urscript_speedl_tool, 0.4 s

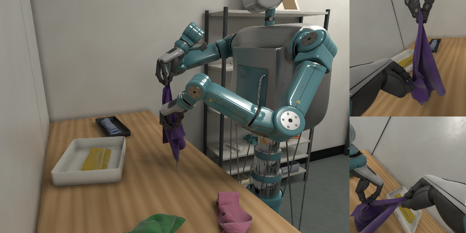R -36 170 1031, -12 99 -6, -88 -14 -45, 0, tips 14 40 125, 22 48 125, 5 48 124. L -8 316 948, 10 88 46, 98 0 -22, 2, tips 16 -40 123, 21 -57 124, 4 -57 124. Base. Camera 532, -1 29 96, 100 2 0

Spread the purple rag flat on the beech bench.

speedl(in_tool([0.000, 0.000, 0.000, 0.00, 0.00, 0.00]), a=5) # right
rq_move(255) # right
set_thumb([0.000, 0.000, 0.000]) # right
set_index([0.000, 0.000, 0.000]) # right
set_middle([0.000, 0.000, 0.000]) # right
speedl(in_tool([0.000, 0.000, 0.001, 0.00, 0.01, 0.00]), a=5) # left
rq_move(207) # left
set_thumb([-0.001, 0.025, 0.004]) # left
set_index([0.001, -0.019, 0.002]) # left
set_middle([0.000, -0.014, 0.001]) # left
set_base([0.000, 0.000, 0.000])
